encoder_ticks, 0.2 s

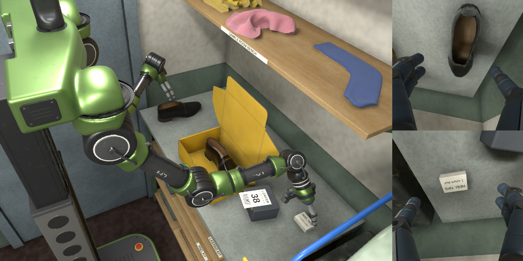R joints 8 32 67 -39 -82 -89, 706 -373 978, 26 -2 -97, 6 100 0, 122, tips 0 -70 146, 12 69 146, -12 69 146. L joints 31 8 111 -21 -89 -118, 502 476 1029, 31 -11 -94, -1 99 -12, 104, tips 0 61 145, 12 -60 147, -12 -60 147. Torso joints 737. Base. Camera 17 -794 1975, 35 66 -67, 90 -45 2
2137,2413,2805,1601,1110,1036,122,0,-70,146,12,69,146,-12,69,146,2400,2143,3314,1813,1039,704,104,0,61,145,12,-60,147,-12,-60,147,737,0,0,2048

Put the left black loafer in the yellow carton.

2137,2413,2805,1601,1110,1036,122,0,-70,146,12,69,146,-12,69,146,2396,2143,3290,1810,1060,716,94,0,55,145,12,-55,147,-12,-57,146,737,0,0,2048
